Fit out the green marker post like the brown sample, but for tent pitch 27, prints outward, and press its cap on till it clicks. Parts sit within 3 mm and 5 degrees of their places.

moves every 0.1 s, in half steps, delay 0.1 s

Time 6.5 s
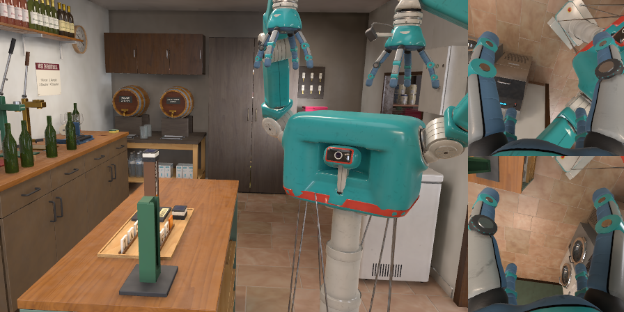C512 R532488487500600499582499442126t500427623i572500623m500572623r428500623e534472550 L600498474500600500419500559126t500573623i573500623m500427623r427500623e662480461

E467517
R503498501 L505498504 E434534
R508496505 L509496506 E402551
E377564
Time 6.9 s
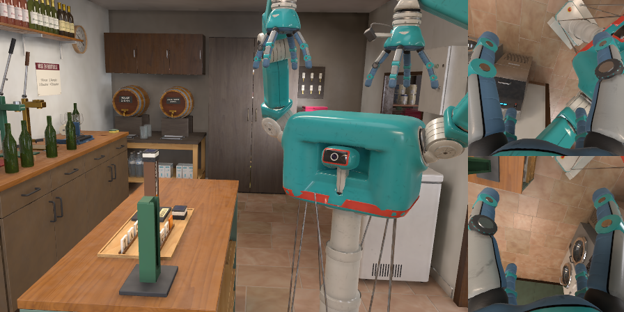C512 R533488487500600499582499443126t500427623i572500623m500572623r428500623e534472550 L600498474500600500419500558126t500573623i573500623m500427623r427500623e662480461

E366569
E371567
E390557
L501498503 E422541
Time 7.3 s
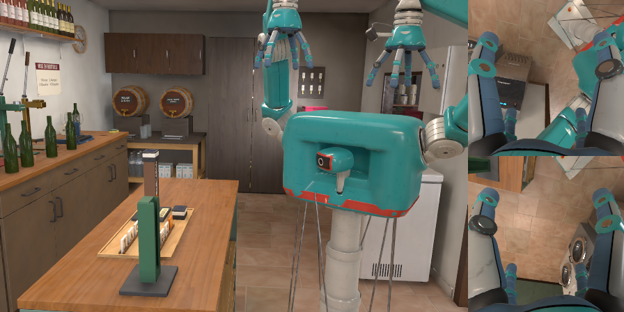C512 R533488486500600499582499443126t500427623i572500623m500572623r428500623e534472550 L600498474500600500418500558126t500573623i573500623m500427623r427500623e663480462

R501496504
R499496504 L498498502
hold
hold
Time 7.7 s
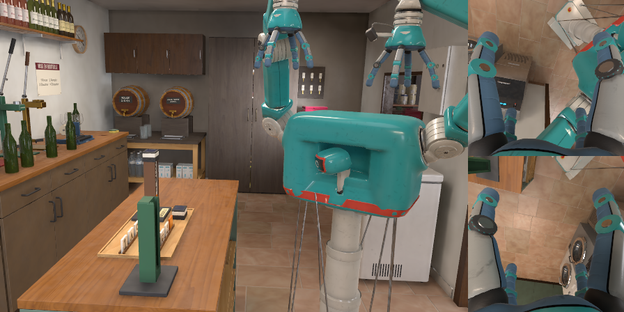C512 R533488487500600499582499443126t500427623i572500623m500572623r428500623e534472550 L600498474500600500418500558126t500573623i573500623m500427623r427500623e662480462

L502496502
hold
hold
R493506509500508500500t500507500i493500500m500493500r507500500 L502498502
